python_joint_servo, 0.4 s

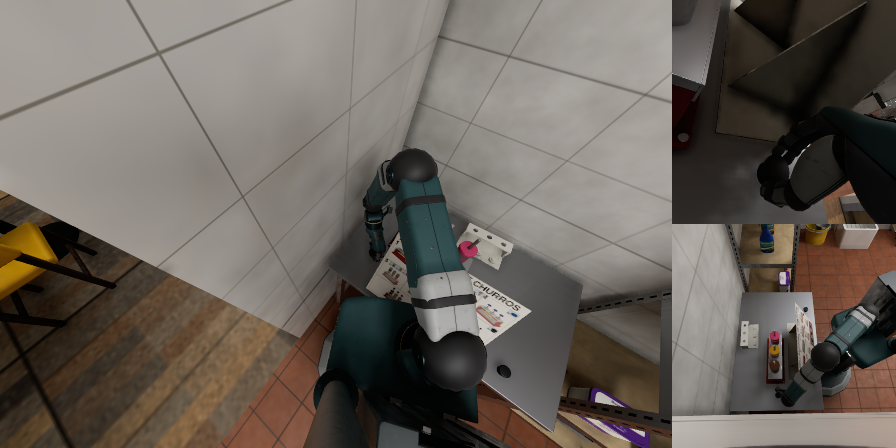R joints -21 66 93 57 170, 413 124 53, -4 10 -99, -88 -48 -1, 31, tips 15 22 124, 24 67 126, 6 69 125. Torso joints 755. Base. Camera 5 189 931, 49 12 -86, 24 -97 0
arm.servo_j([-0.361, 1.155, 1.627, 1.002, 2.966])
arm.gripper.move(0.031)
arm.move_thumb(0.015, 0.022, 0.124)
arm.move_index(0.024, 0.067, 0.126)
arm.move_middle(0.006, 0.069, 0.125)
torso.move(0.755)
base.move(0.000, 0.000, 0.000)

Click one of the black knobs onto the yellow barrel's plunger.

arm.servo_j([-0.339, 0.999, 1.698, 0.967, 2.967])
arm.gripper.move(0.016)
arm.move_thumb(0.017, 0.037, 0.121)
arm.move_index(0.023, 0.059, 0.123)
arm.move_middle(0.006, 0.061, 0.123)
